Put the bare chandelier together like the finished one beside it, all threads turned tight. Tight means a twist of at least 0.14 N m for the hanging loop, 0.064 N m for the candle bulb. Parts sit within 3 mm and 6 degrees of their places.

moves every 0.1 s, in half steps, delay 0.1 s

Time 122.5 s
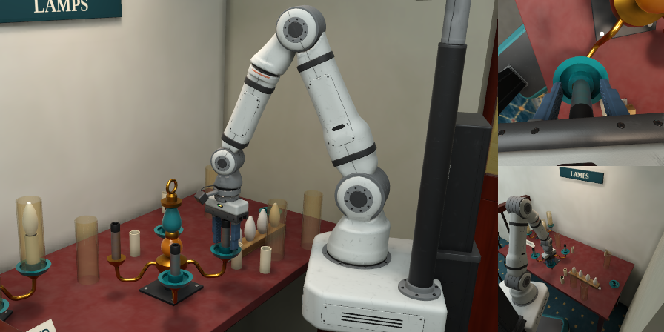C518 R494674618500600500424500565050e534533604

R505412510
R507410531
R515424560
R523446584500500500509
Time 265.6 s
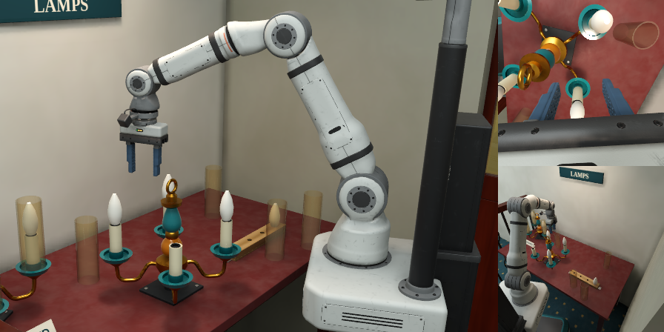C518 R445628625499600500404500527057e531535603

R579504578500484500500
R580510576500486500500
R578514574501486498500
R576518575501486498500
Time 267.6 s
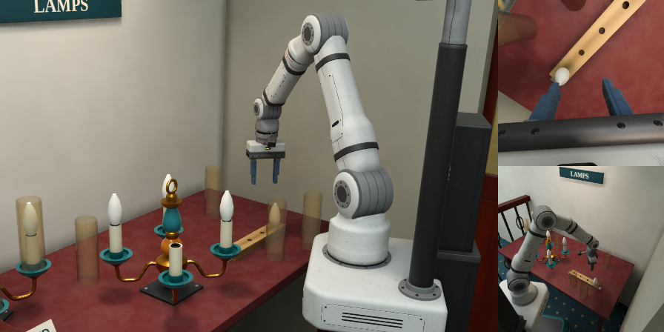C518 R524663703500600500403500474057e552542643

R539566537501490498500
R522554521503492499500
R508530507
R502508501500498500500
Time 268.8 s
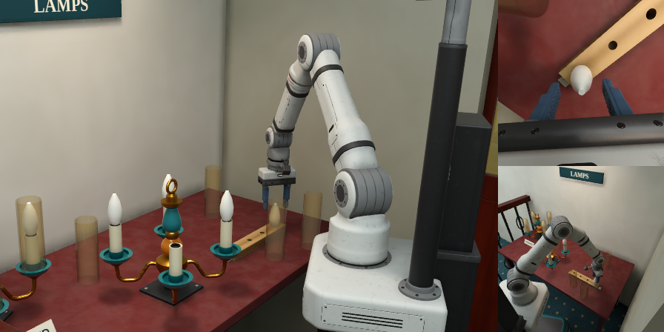C518 R531685711500600500406500467057e551554657

R500538500
R500528500
R500514500
hold
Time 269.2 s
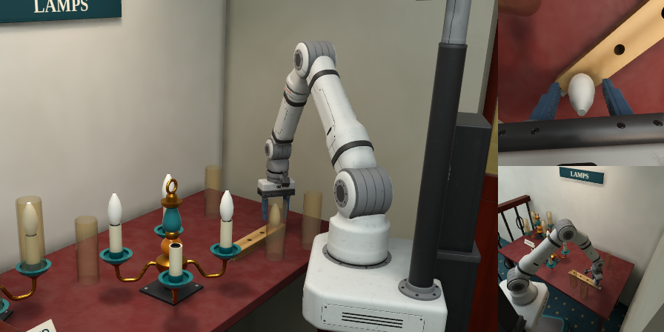C518 R531694711500600500406500467057e549559661

hold
R500500500500500500472
hold
hold
hold
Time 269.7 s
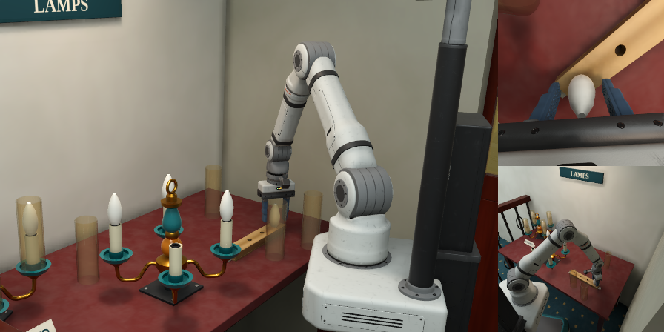C518 R531695711500600500406500467056e549559662

hold
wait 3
R500498500500500500495
hold
R500500500
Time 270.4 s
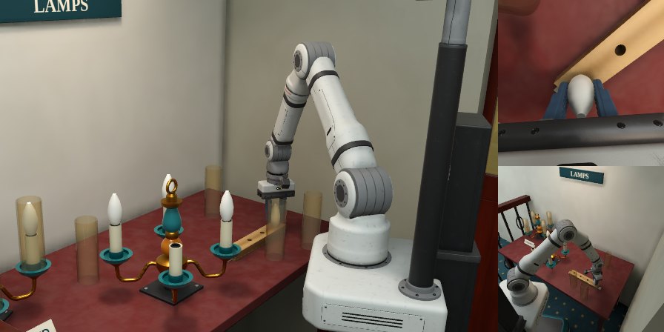C518 R531695711500600500406500467033e549559662

hold
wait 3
R500480500
R500458500
R499436497500498500500
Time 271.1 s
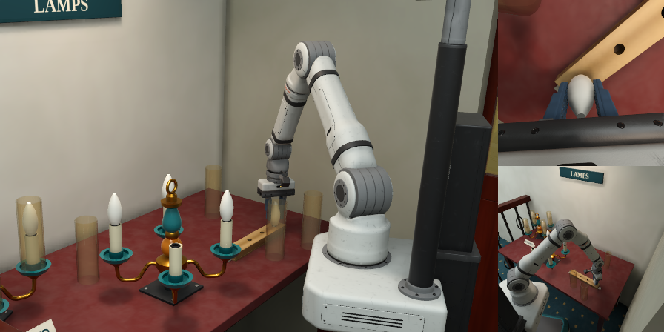C518 R531691711500600500406500467032e550557660

R498424495500494500500
R494410487500490500500
R490400477500486500500
R483400466500482500500
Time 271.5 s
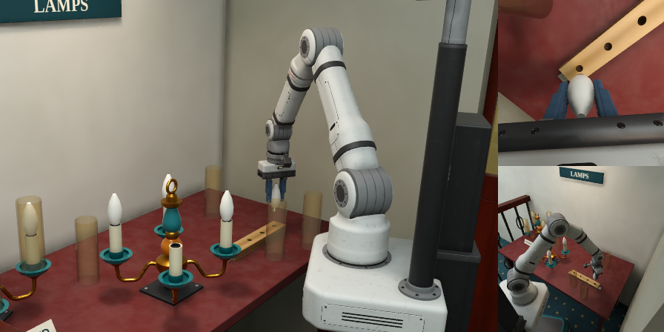C518 R530675709500600500408500462032e552549652

R476404456500480500500
R473410444498476499500
R469416436498474499500
R467424431498474499500
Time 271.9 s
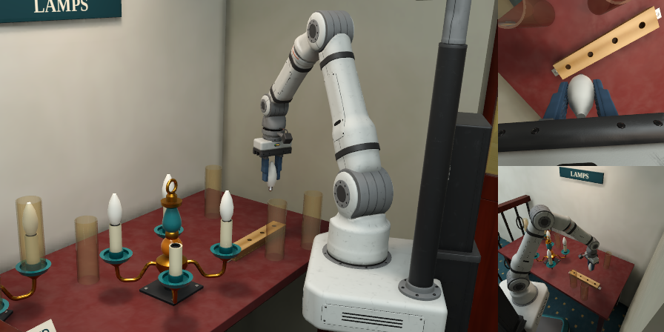C518 R524652697500600500416500445032e555535631

R462430427500474500500
R460438422500472500500
R459442417497470501500
R458448415497470501500
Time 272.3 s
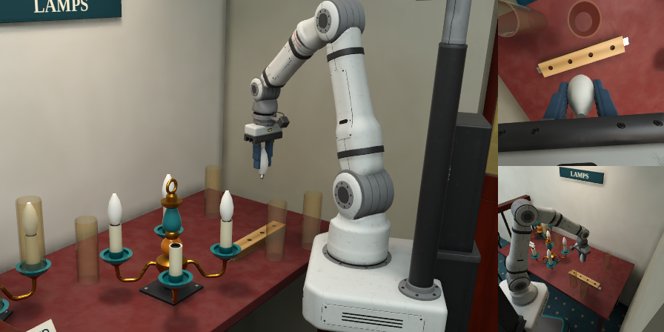C518 R516638680500600500430501429032e558528615

R457454412498470499500
R454458409500470500500
R454462409499468502500
R454466409497468501500
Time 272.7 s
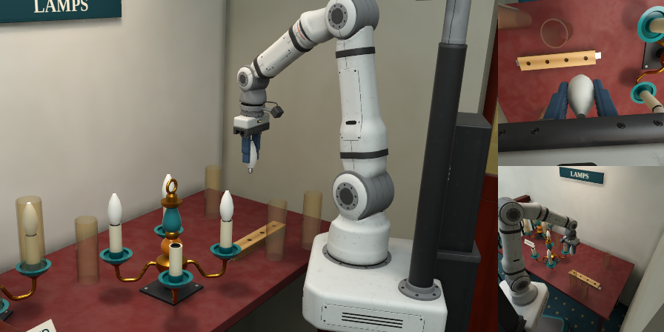C518 R507629660500600501447501415032e563525602

R453470406498468499500
R451474406498468499500
R452478404498468499500
R452484404497468501500
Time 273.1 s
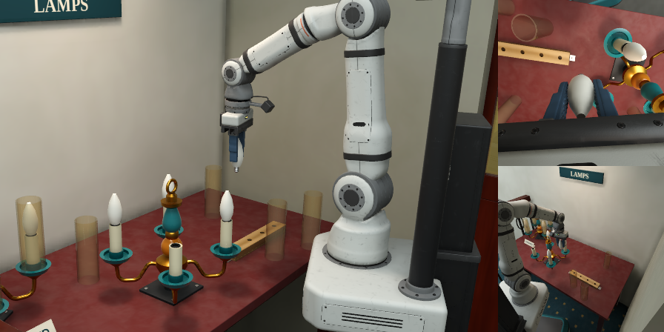C518 R498624643501600500466501406032e566524596

R450486403499468502500
R448490402499468502500
R448494402498468499500
R448500402498466499500
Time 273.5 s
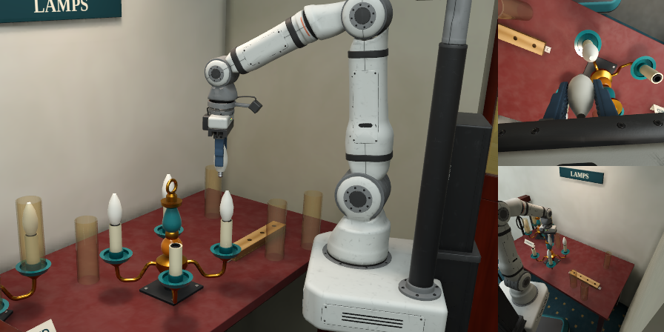C518 R488621622500600501490501401032e568524592

R448506402497466501500
R450512403499466502500
R449518405499466502500
R449528405498466499500
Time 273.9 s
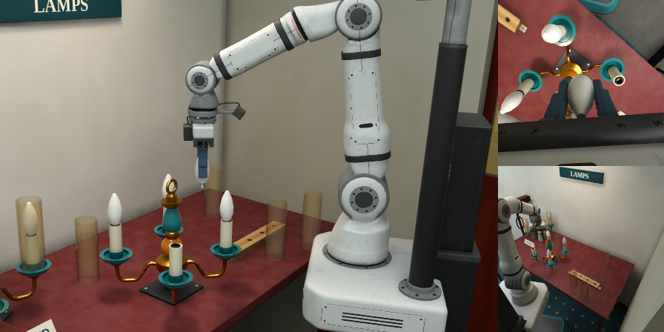C518 R478622601501600501515501401032e563524591

R452538408498466499500
R457554419498466499500
R463566430499468502500
R473568453499474502500
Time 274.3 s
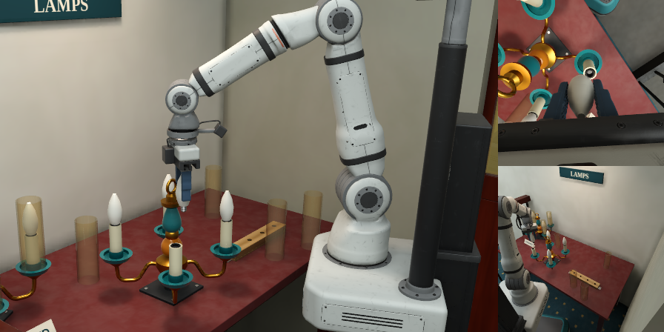C518 R469632582501600501539500408032e551527588

R485558477499484502500
R494534493497492501500
hold
R502502501500500500500
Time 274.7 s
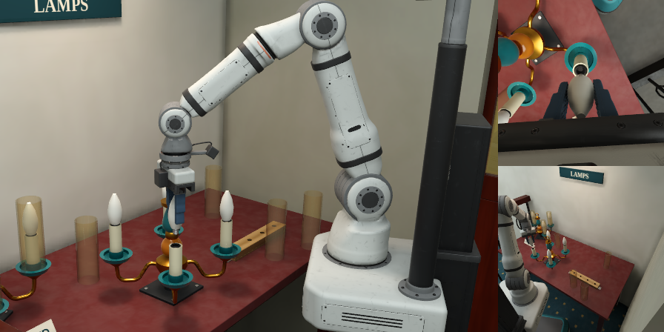C518 R466641577500600500549500413032e542529586

hold
R500500500
R498502499
R497514501
R497526501501500498500
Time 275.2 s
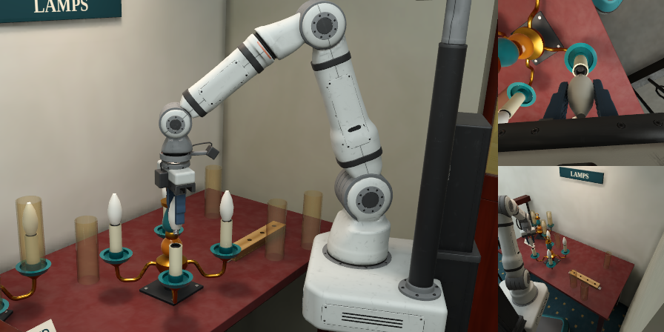C518 R466642577500600500549500413032e541530586

R497530501
R500528500
R500524500
R500520500
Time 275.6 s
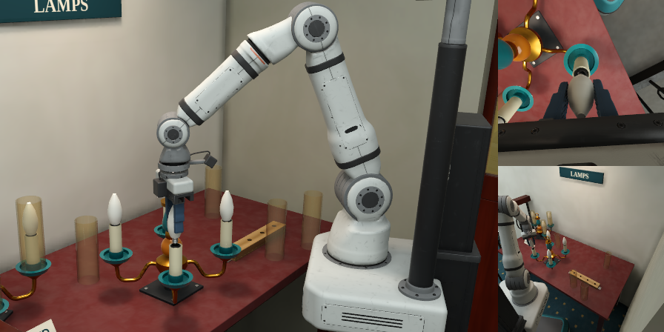C518 R466648577501600501549500413032e537531586

R500514500
hold
hold
R498502499500546500500
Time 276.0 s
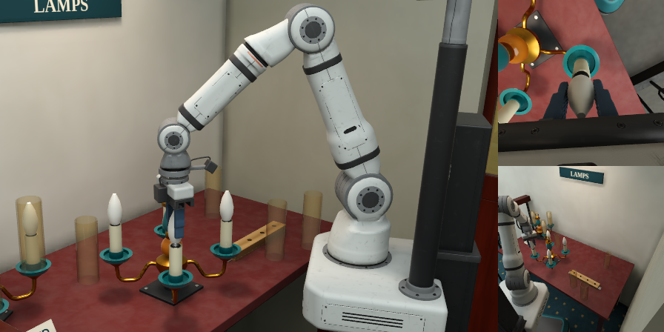C518 R466650578501600501549500413033e536532585

R500504500502592501500
R499504497502612501500
R499504497502614501500
R499504497502614501500
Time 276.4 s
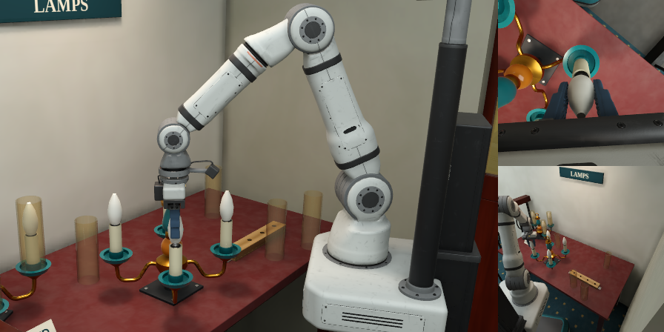C518 R466650578502600500488500401032e536532586

R499504497500612500500
R499502497500612500500
R499502497502614501500
R499502497502614501500
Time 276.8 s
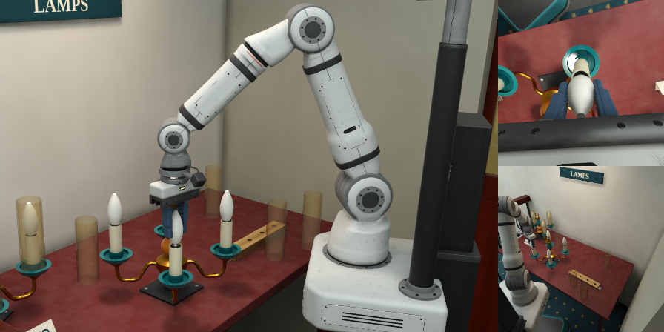C518 R466650578501600499425500433032e536532586

R499502497500614500500
R497502497500614500500
R497502497500612500500
R497502497500612500500
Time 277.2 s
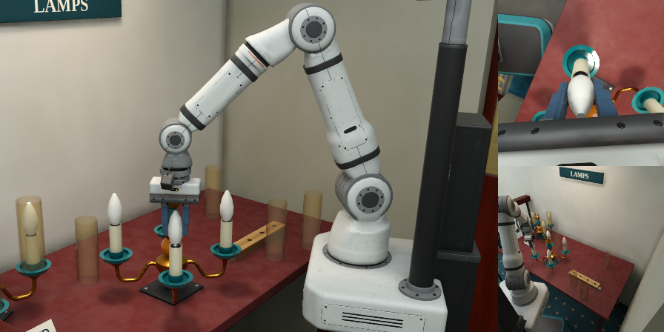C518 R466650578500600499401500511032e536531586

R497502497500614500500
R497504497500614500500
R496502499500606500500
R496502499500568500500
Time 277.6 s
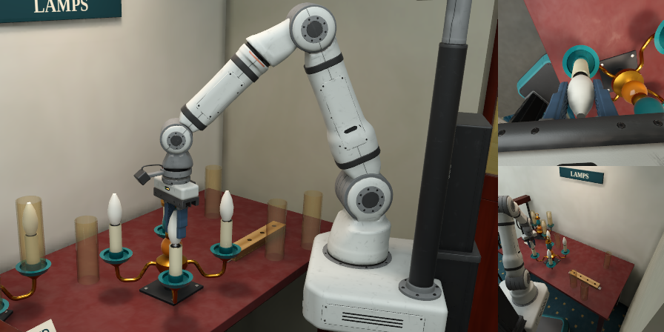C518 R466650578499600499440500580032e537531586

hold
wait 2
R498500499
hold
hold
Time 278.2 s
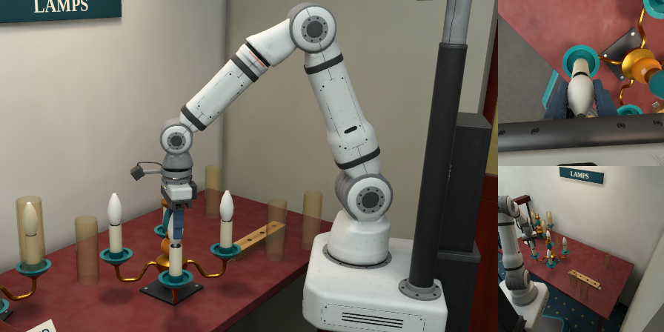C518 R466651577499600500466500594033e537531586

hold
R500500500
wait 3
R498502499500498500512
R496502499500490500500
R496502499500452500500
R498500499500412500500
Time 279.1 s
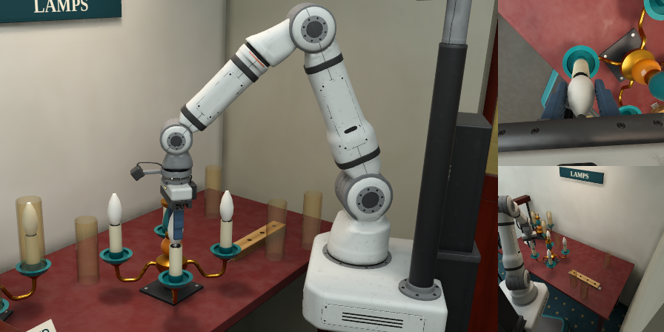C518 R466651577499600500464500593041e536531586

R503500499500392500500
R503500499500388500500
R500500500500388500500
R499498502500388500500
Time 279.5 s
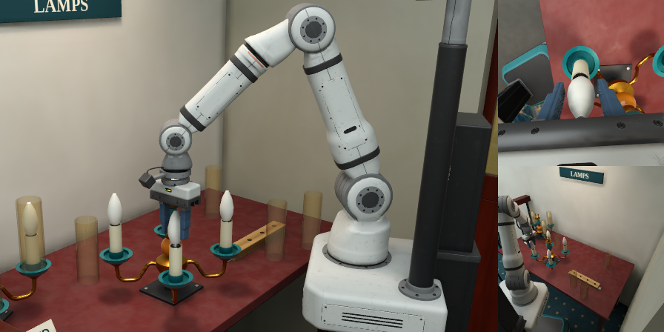C518 R466651577499600499407500536045e536531586

R502498501500388500500
R502500501500388500500
R500500500500388500500
R499500502500388500500
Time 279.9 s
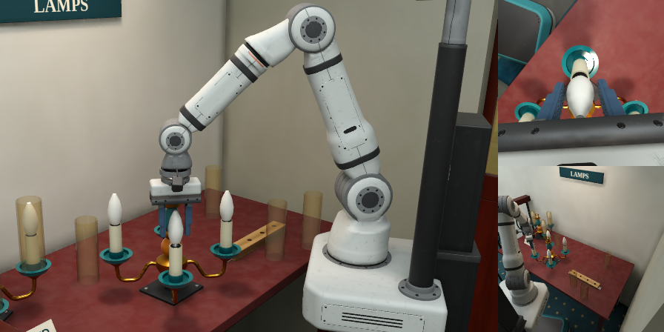C518 R466651577500600499406499465045e536531586

R500500500502388501500
R500500500502388501500
R500498500500388500500
R500498500500390500500
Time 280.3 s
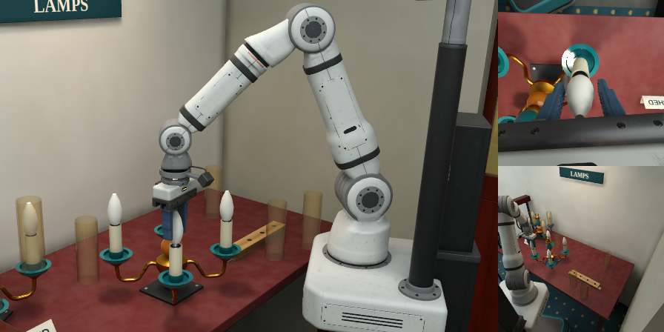C518 R466651577500600500462500407045e536531585

R500500500500390500500
R500500500500388500500
R500500500500388500500
R500500500500388500500
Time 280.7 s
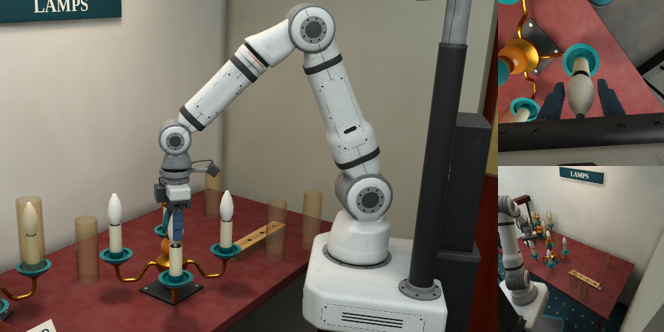C518 R466651577500600500542500409045e536531586

R500500500500388500500
R500500500500388500500
R500500500500388500500
R500500500500388500500
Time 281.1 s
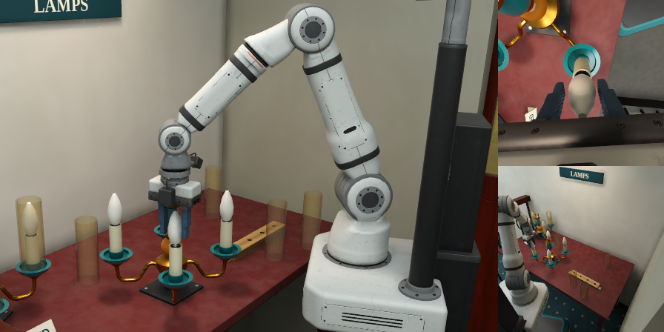C518 R466651577500600500595500470045e536531586

R500500500500388500500
R500498500500388500500
R500498500500388500500
R500500500500388500500
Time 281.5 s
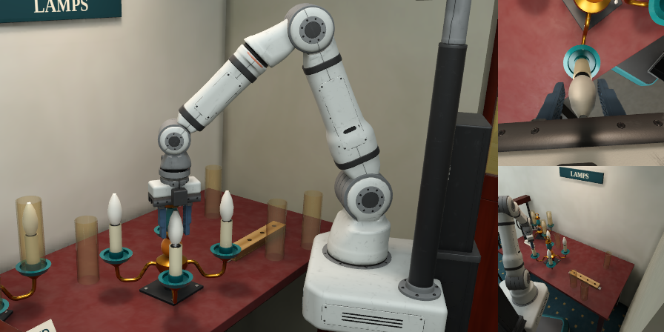C518 R466651577500600500587500550045e536532585

R500500500500390500500
R501500498500396500484
R503500499500432500500
R502500501500480500500
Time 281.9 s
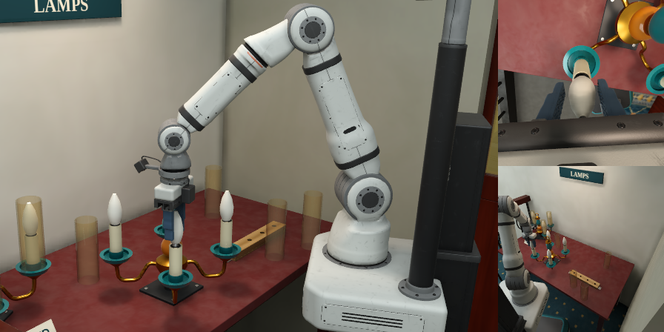C518 R466651577500600500524500597045e536532585

R499500502499540502500
R498500499499586502500
R498500499500608500500
R498500499500612500496
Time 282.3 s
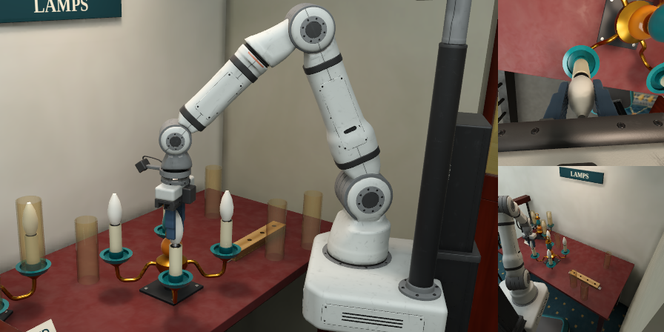C518 R466651577500600500543500590032e536531585

R498500499499614502500
R498500499500614500500
R499500497500612500500
R499500497499612502500
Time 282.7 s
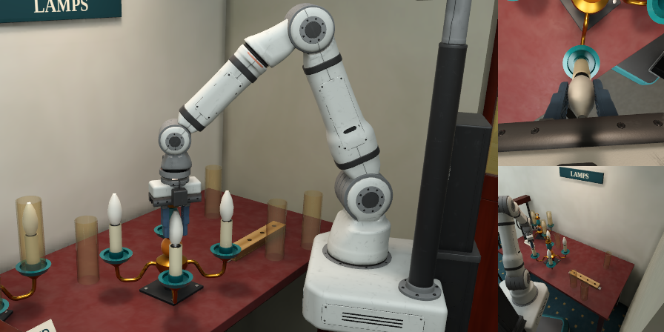C518 R466651578500600500596500529032e536532585

R499500497499612502500
R499500497500612500500
R499500497500612500500
R499500497502614501500
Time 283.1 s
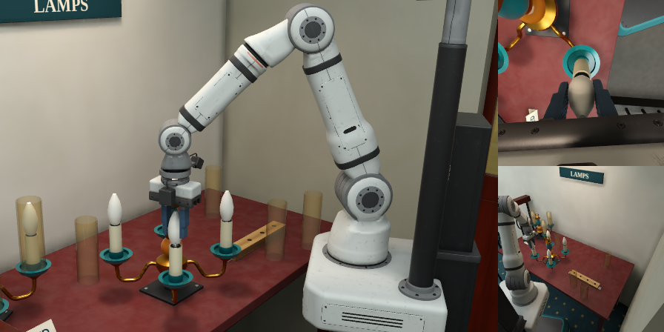C518 R466651578500600500586500449032e536532586

R499500497502614501500
R497500497499612502500
R497500497499612502500
R497500497499612502500
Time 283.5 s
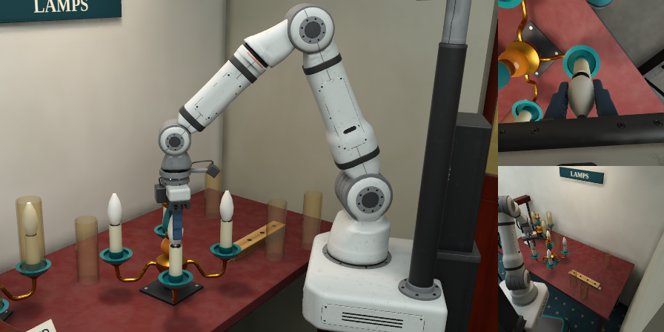C518 R466651578500600500520500402032e536532586

R496500499500612500500
R496500499500614500500
R496500499502614501500
R496500499502612501500
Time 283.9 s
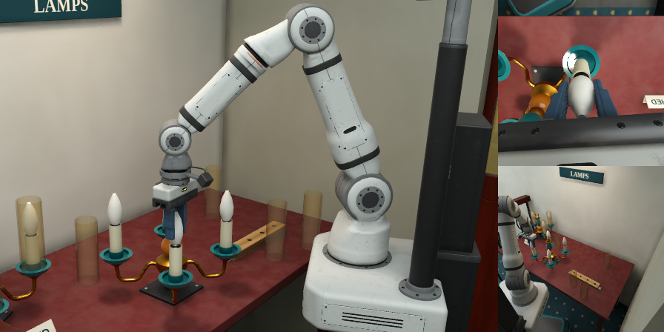C518 R466651578500600500433500426032e536532586

R496500499502612501500
R496500499500612500500
R496500499500612500500
R496500499500614500500
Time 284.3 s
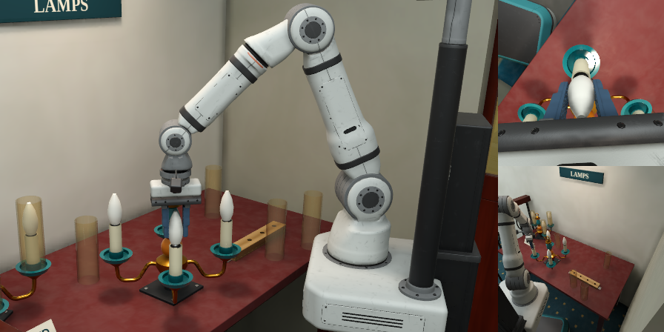C518 R466651577500600500400500499032e536532585

R496500499500614500500
R498500499502612501500
R498500499502612501500
R498500499499604502500
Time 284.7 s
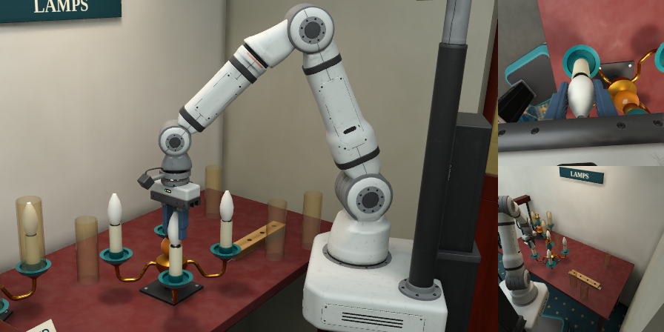C518 R466651577500600500425500566032e536532585

R498498499499566502500
R498498499500526500500
hold
hold
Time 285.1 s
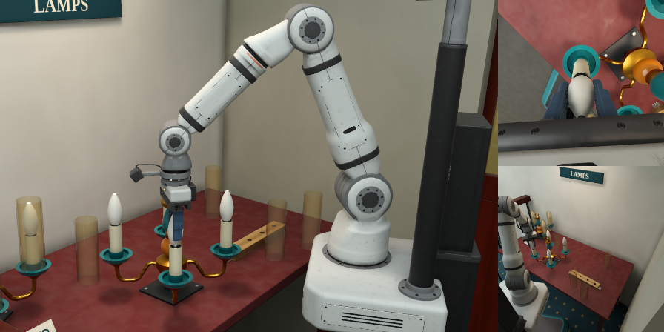C518 R466651577501600500467500594032e535532585

R498498499501496503513
R498498499499486502500
R498498499500450500500
R500500500500412500500
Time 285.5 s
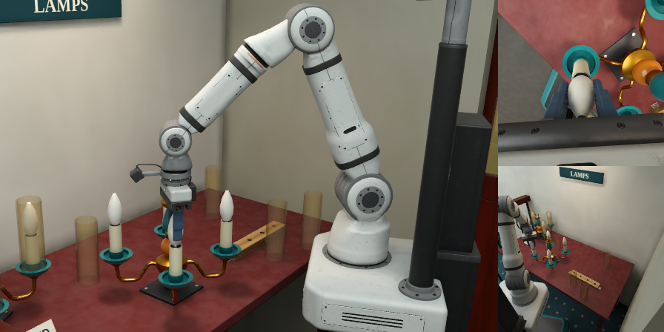C518 R466651577500600500459500591039e536532585

R502500501500392500500
R502500501500388500500
R500500500500388500500
R500500500500388500500
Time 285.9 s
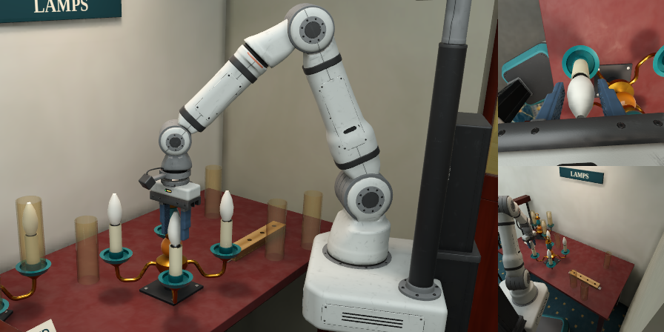C518 R466651577500600500411500545045e536532585

R500500500500388500500
R500500500500388500500
R500500500500388500500
R500498500500388500500
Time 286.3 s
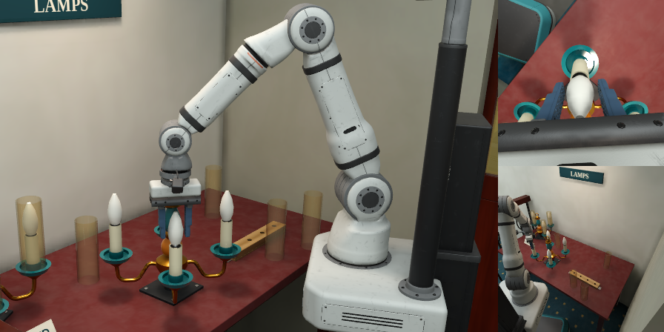C518 R466651577500600500411500455045e536532585

R499498502500388500500
R500500500500388500500
R500500500501388498500
R500500500501388498500
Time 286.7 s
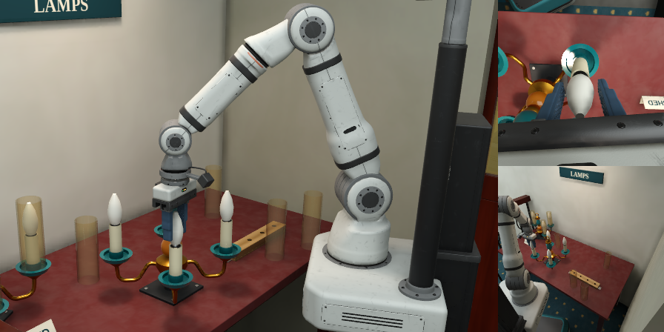C518 R466651577500600500473500404045e536532585

R500500500500388500500
R500500500500388500500
R500498500500388500500
R500500500500388500500
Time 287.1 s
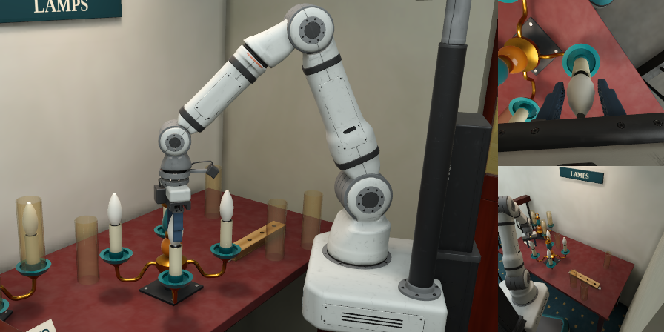C518 R466651577500600500543500410045e536532585

R500500500500388500500
R502500501500388500500
R500500500500390500500
R500500500500390500500
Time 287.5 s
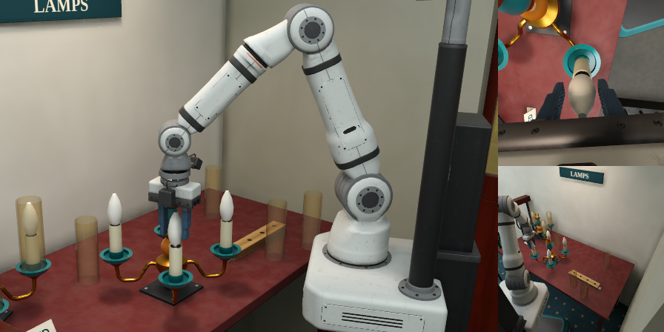C518 R466651577500600500596500471045e536532585

R500500500500388500500
R500498500500388500500
R500498500500388500500
R500500500500388500500
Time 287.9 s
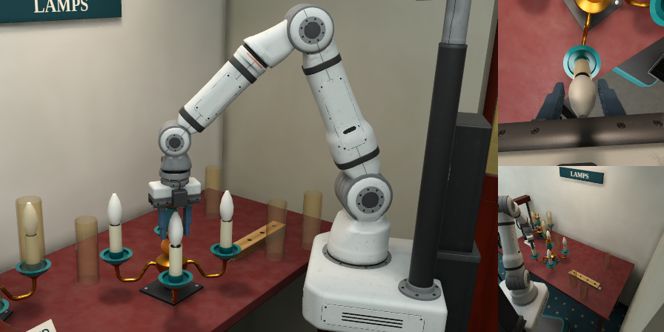C518 R466651577500600500581500559045e536532585

R501500498500388500500
R503500499500396500484
R502500501500432500500
R500500500500478500500
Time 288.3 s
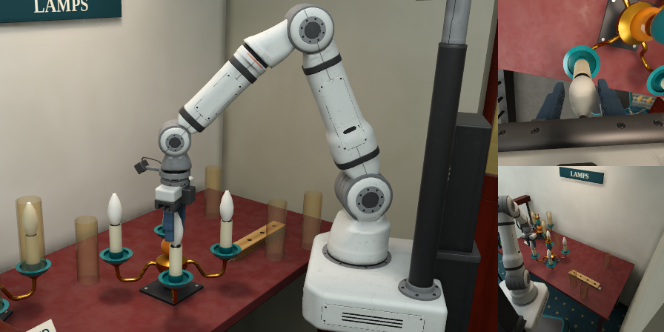C518 R466651577500600500523500597045e536532585

R498500499500538500500
R498500499500588500500
R499500497500610500500
R499500497500614500500
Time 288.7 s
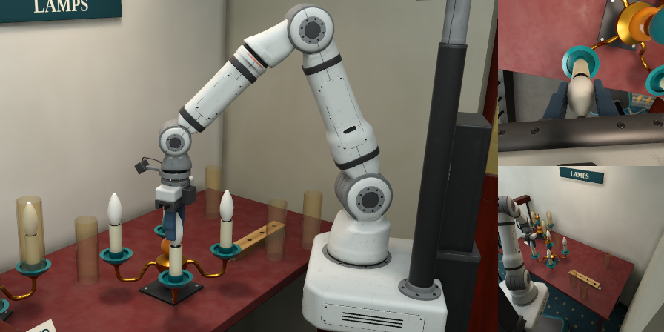C518 R466651578500600500541500591034e536532585

R499500497500616500494
R499500497500616500500
R497500497500614500500
R497500497500614500500
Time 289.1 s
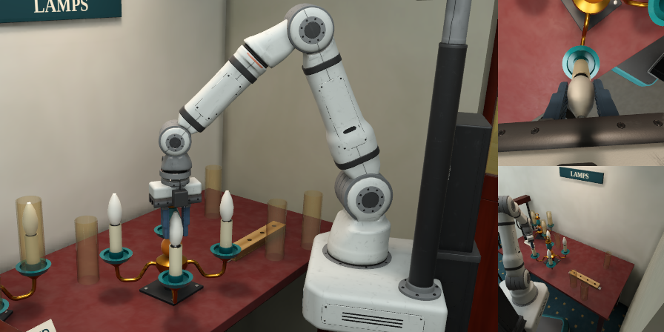C518 R466652578500600500595500531033e536532585

R497500497500616500500
R497500497500616500500
R497500497500614500500
R496500499500614500500
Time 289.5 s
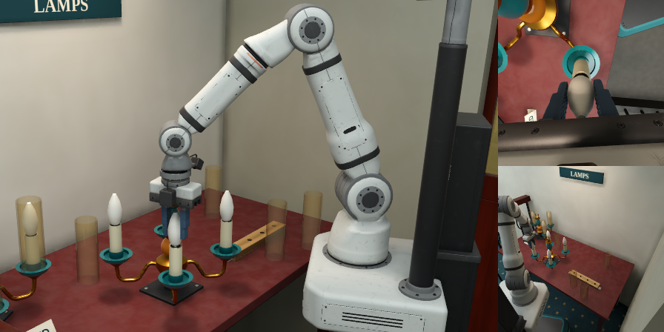C518 R466652578500600500581500442033e535532585

R496500499500614500500
R496500499502616501500
R496500499502616501500
R496500499499614502500
